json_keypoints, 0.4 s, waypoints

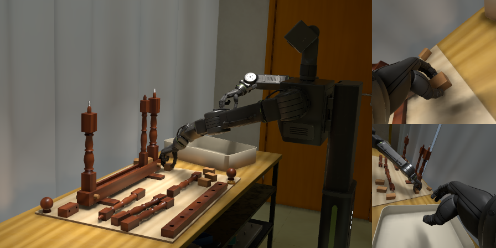R 493 -359 274, -1 40 -92, 77 59 25, 45, tips 13 11 105, 20 68 106, 5 68 106, -8 34 56, -18 33 50. L 665 -49 34, 5 -7 -100, -100 -7 -5, 28, tips 12 -17 105, 20 -57 105, 5 -58 105, -8 -33 55, -18 -32 50. Base. Camera -299 1967 658, 39 -90 -19, -91 -41 4
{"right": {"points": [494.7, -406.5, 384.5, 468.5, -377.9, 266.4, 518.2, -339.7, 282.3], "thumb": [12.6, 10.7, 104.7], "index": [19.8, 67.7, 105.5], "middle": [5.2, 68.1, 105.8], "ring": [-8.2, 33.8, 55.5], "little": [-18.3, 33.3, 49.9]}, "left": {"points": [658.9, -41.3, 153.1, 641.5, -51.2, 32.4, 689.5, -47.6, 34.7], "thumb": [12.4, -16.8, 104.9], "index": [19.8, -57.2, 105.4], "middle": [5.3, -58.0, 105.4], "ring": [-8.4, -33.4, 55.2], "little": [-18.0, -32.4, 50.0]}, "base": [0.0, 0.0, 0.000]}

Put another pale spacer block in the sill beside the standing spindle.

{"right": {"points": [494.7, -406.1, 384.6, 468.1, -377.7, 266.5, 518.3, -339.1, 282.5], "thumb": [12.6, 10.8, 104.7], "index": [19.8, 67.9, 105.5], "middle": [5.2, 68.2, 105.8], "ring": [-8.2, 33.9, 54.9], "little": [-18.1, 33.3, 50.0]}, "left": {"points": [658.3, -39.9, 182.7, 649.8, -48.6, 62.3, 680.8, -46.1, 63.9], "thumb": [13.5, -30.3, 102.1], "index": [19.8, -53.2, 104.4], "middle": [5.3, -52.1, 103.2], "ring": [-8.4, -33.4, 52.2], "little": [-17.0, -32.7, 47.5]}, "base": [0.0, 0.0, 0.001]}
